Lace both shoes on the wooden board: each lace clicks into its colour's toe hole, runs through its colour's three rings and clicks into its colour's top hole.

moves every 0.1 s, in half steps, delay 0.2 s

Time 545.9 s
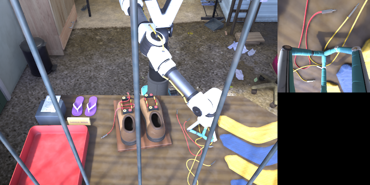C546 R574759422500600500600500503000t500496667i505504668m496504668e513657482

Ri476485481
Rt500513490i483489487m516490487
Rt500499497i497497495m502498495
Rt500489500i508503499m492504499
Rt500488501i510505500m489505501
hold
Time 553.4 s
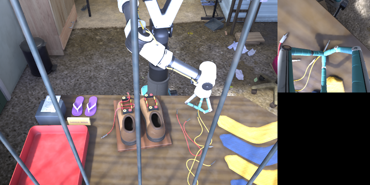C546 R578760467500600500600500510000t500495666i505503667m496503668e499648476

R501442503
R501428503
R502424501
R501436503
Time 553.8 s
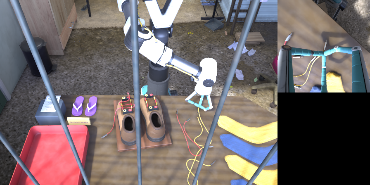C546 R578752467500600500600500510000t500496666i505503667m496503668e497643475

R501452503
R501472503
hold
hold
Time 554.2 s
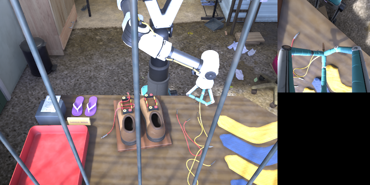C546 R578744467500600500600500510000t500496666i505503667m496503668e495638475

hold
hold
R503484499499496497500
R501466496498492495500
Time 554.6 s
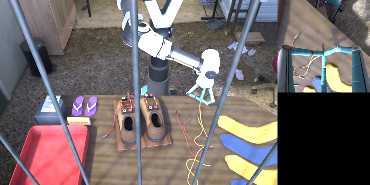C546 R578743467500600500600500510000t500496666i505503667m496503668e495638475

R500430489494486487500
R498402482490480481500
R497376475488476476500e425434499
R497364475484474475500
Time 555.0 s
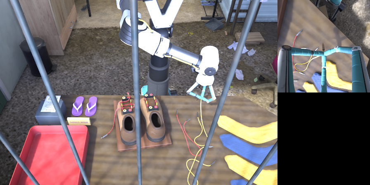C546 R578734465506600497598494517000t500496666i505503667m496503668e490633474

R497358473484472475500
R497356475482472474500
R497356475482472476500
R498356478480472475500
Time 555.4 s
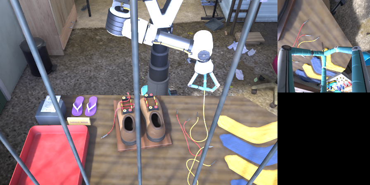C546 R578711459522597491593482533000t500496666i505503667m496503668e476621475

R499358480479472477500
R498360482477474476500
R498360484477474476500
R499360487475474475500e437470525
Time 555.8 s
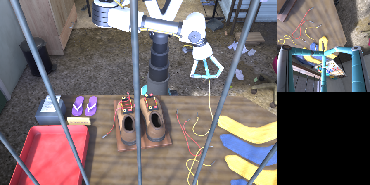C546 R579687455538591484583474550000t500496666i505503667m496503668e464614478

R498360489475476477500
R497362490474476479500
R498362493472478478500
R498364493474478479500
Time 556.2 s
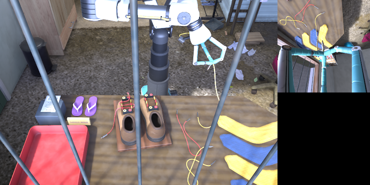C546 R579663452552582478571472565000t500496666i505503667m496503668e454609482

R498368493477482482500
R500374494482486486500
R503382499488492491500
R504392501493496495500
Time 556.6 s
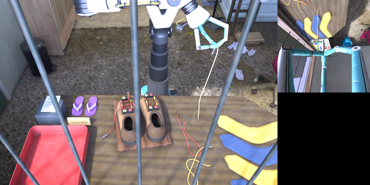C546 R579641450563573474560475576000t500496666i505503667m496503668e448606485

R501412509
R499432513
R495460518
R493480523e485486511
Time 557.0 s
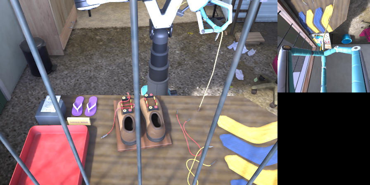C546 R579625451565571473558475578000t500496666i505503667m496503668e449601486

R492494527e480492512
R492498527e481496510
R492498527
R492498525
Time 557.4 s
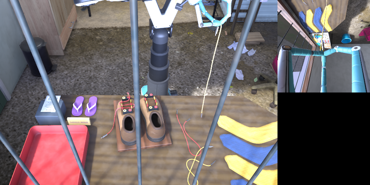C546 R578623454566571473558475578000t500496666i505503667m496503668e447599488

R492498527
R492498527
R492498527
R492498527
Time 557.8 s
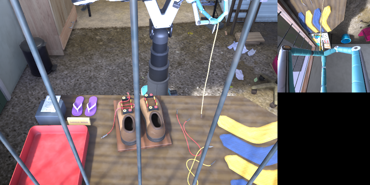C546 R576623458566571473558476578000t500496666i505503667m496503668e445598489

R492498527
R492498527
R494498526
R494498521
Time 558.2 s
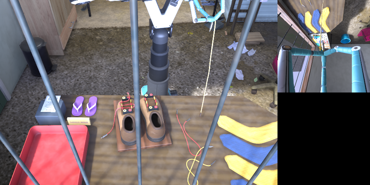C546 R574623462566571473558475577000t500496666i505503667m496503668e443598490

R496498516
hold
R502498505
hold
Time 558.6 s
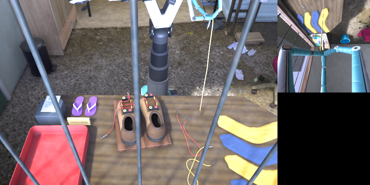C546 R573623464566571473558475577000t500496666i505503667m496503668e441598491

hold
hold
hold
hold
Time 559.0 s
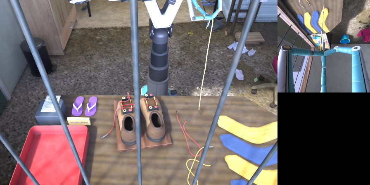C546 R573623464566571473558475577000t500496666i505503667m496503668e441598491

hold
hold
hold
hold
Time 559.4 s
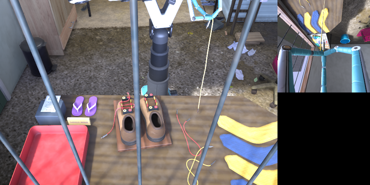C546 R573623464566571473558475577000t500496666i505503667m496503668e441598491

hold
hold
R503500503
R503510503
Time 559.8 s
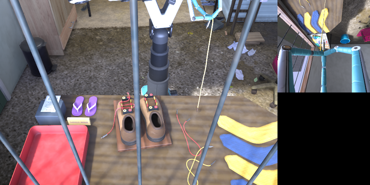C546 R573623464566571473558475577000t500496666i505503667m496503668e441598491

R500524504
R496544505
R492560505
R482570508
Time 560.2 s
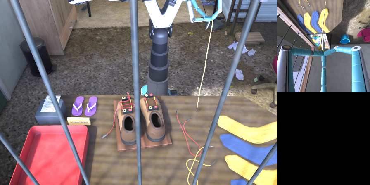C546 R573626464565571473558475577000t500496666i505503667m496503668e440599491

R472574511
R461576513
R453576516
R446580518e434546532
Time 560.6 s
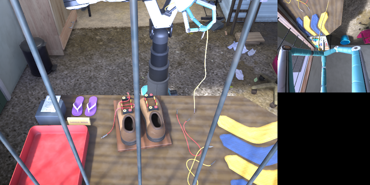C546 R568639465566571473558475577000t500496666i505503667m496503668e435606492

R439582519
R432588521
R426590520
R426596520
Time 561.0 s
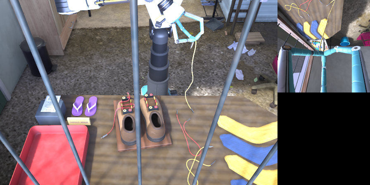C546 R558653468566570473558475578000t500496666i505503667m496503668e423614497

R427598521
R429604522
R432608521499500502500e433556573
R431610518e437552579
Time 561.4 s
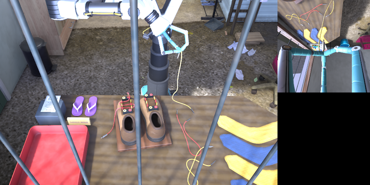C546 R545669470566570473558475577000t500496666i505503667m496503668e411624507

R428608513e443546581
R418598507
R406586500
R393574493
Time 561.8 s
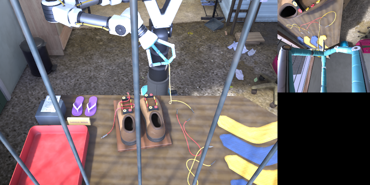C546 R532688472565571473558476578000t500496666i505503667m496503668e401632519

R388568491
R385564487
R383564487
R385564487
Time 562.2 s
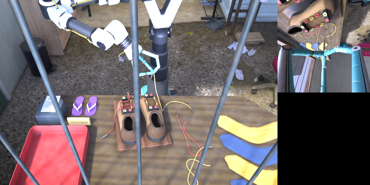C546 R514700470566571473558476578000t500496666i505503667m496503668e393637537

R389562487
R402558488
R416552489
R432548493
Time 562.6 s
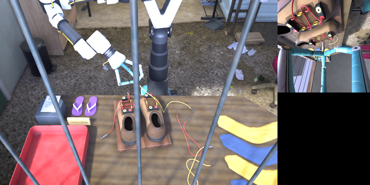C546 R495711468566571473558475578000t500496666i505503667m496503668e389637550

R444544495499502502500
R456536498
R468526498
R481516499
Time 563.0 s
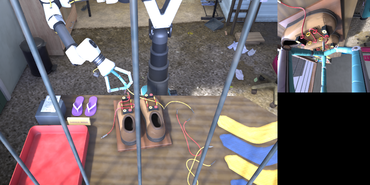C546 R484719466565571473559476577000t500496666i505503667m496503668e388637554

hold
hold
hold
hold
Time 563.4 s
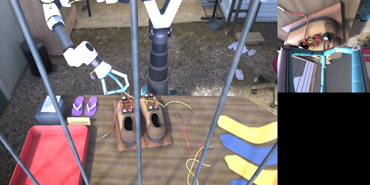C546 R481721466565571473559476577000t500496666i505503667m496503668e388637554

hold
R504496501
R506494502
hold
hold
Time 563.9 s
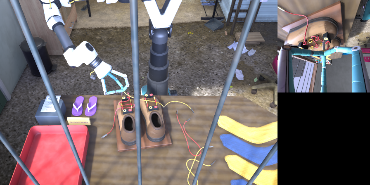C546 R481721466565571472559476577000t500496666i505503667m496503668e388637554

hold
hold
R509500504
R515506506
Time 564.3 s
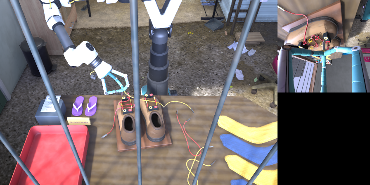C546 R482721466565571473559476577000t500496666i505503667m496503668e388637554

R519512507
R517514507
R511514504
R506514502
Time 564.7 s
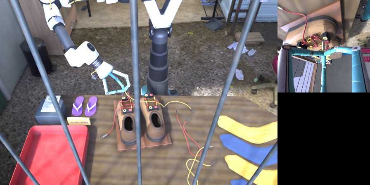C546 R483723466565571473559476577000t500496666i505503667m496503668e388637553

R500512500
R497510501
R497506501
hold
